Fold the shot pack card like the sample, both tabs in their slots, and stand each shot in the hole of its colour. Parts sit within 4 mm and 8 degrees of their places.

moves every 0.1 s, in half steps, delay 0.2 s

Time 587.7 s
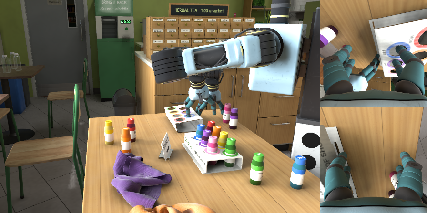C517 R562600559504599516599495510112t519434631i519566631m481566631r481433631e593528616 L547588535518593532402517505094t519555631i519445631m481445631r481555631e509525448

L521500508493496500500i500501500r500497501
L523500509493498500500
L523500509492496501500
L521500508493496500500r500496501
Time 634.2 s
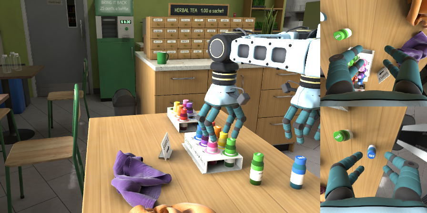C517 R598567422500600500592500539047t519469631i519531631m481531631r481469631e566513491 L542565420500600500407500463046t519531631i519469631m481469631r481531630e594511364

hold
R498520496500498500500t500505500i500495500m500495500r500505500
R497542490500496500500
R495560486t500506500m500495500r500505500
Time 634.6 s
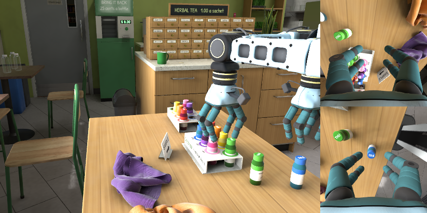C517 R598568422500600500592500540045t519470631i519531631m481530631r481469631e566514491 L542565420500600500407500463046t519531631i519469631m481469631r481531630e594511364

R494568488500496500500t500506500i500495500m500495500r500505500
R496568492t500506500m500495500r500505500
R498562499t500506500i500496500m500495500r500505500
R502554501t500506500i500496500m500495500r500505500
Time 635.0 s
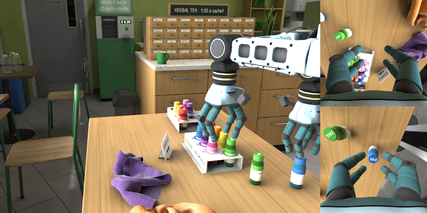C517 R597578420500600500591500541033t519476631i519526631m481525631r481475631e566518489 L542565420500600500407500463046t519531631i519469631m481469631r481531630e594511364

R502548501t500506500i500496500m500495500r500505500
R502532501t500506500i500496500m500495500r500505500
Rt500506500i500496500m500495500r500505500
Rt500506499i500496500m500495500r500504500
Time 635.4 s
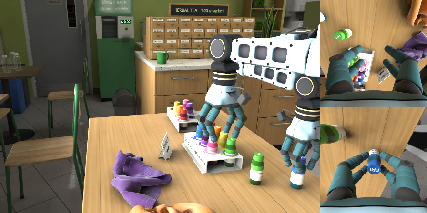C517 R597589420500600500591500542020t519485631i519520631m481518631r481481631e567523489 L542565420500600500407500463046t519531631i519469631m481469631r481531630e594511364

Rt500506499i500496500m500495500r500504500
Rt500501500i500496500m500501500r500504500
Ri500496500m500501500r500505500
Ri500496500r500502500
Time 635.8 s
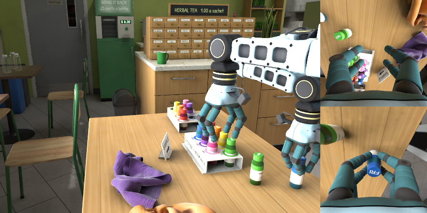C517 R597589420500600500591500542010t519490631i519516631m481516631r481485631e567523489 L542565420500600500407500463046t519531631i519469631m481469631r481531630e594511364

Rt499502499i500499500m500496499
Rt499506498i500495498m500491497r500506498
Rt500509496i500490496m500487495r500511495
Rt500509496i500488495m500486494r500513494
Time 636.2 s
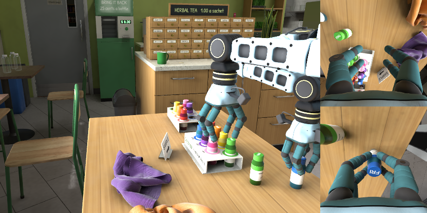C517 R597589420500600500591500542009t519489631i519515631m481516631r481487631e567523489 L542565420500600500407500463046t519531631i519469631m481469631r481531630e594511364

hold
Rm500487495
hold
Rt499505498
hold
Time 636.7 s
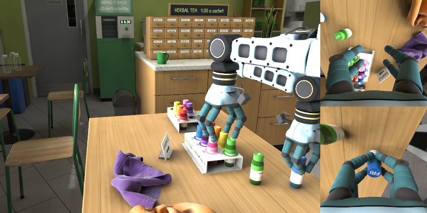C517 R597589420500600500591500542001t519494629i519511630m481514631r481488630e567523489 L542565420500600500407500463046t519531631i519469631m481469631r481531630e594511364

hold
R502498501
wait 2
R502470501
R502438501
R502402501
R500380507
R488378526500498500500
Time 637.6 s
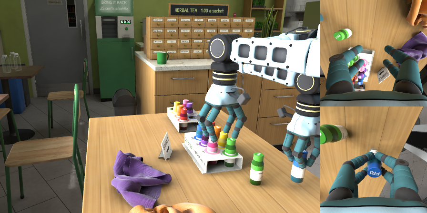C517 R597582420500600500591500542001t519494629i519511630m481514631r481488630e567521489 L542565420500600500407500463046t519531631i519469631m481469631r481531630e594511364

R475392551500496500500
R457430582500494500500
R443466607500492500500
R435490621501490498500
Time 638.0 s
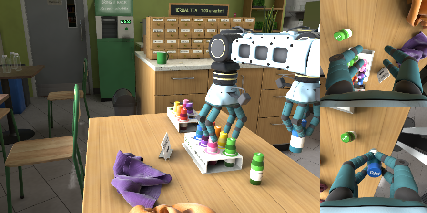C517 R593561427500600499590501544001t519494629i519511630m481514631r481488630e565511498 L542565420500600500407500463046t519531631i519469631m481469631r481531630e594511364

R433498625503490500500
R433500625503490500500
R433500625502490501500
R433502625502490501500
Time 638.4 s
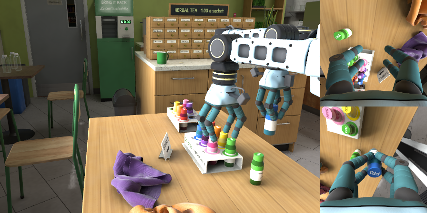C517 R583560446500600499588500548001t519494629i519511630m481514631r481488630e566512517 L542565420500600500407500463046t519531631i519469631m481469631r481531630e594511364

R435502626503490500500
R433502625503492500500
R433500625503492500500
R433500625502490501500
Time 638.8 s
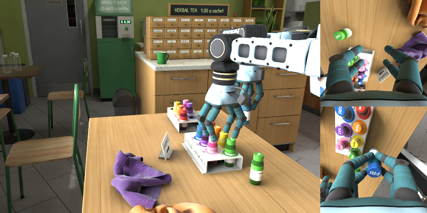C517 R570560468500600499584500554001t519494629i519511630m481514631r481488630e575513542 L542565420500600500407500463046t519531631i519469631m481469631r481531630e594511364

R435500626502490501500
R435500626502490501500
R433500625502490501500
R433502625503490502500
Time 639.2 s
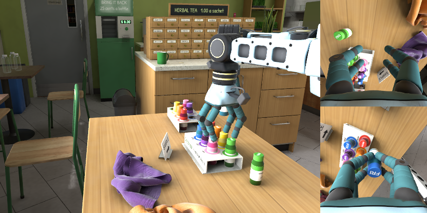C517 R558560491501600498581500558001t519494629i519511630m481514631r481488630e589514558 L542565421500600500407500463046t519531631i519469631m481469631r481531630e594511364

R433502625503492502500
R434508623502492501500
R438512618502492501500
R448516601502492501500
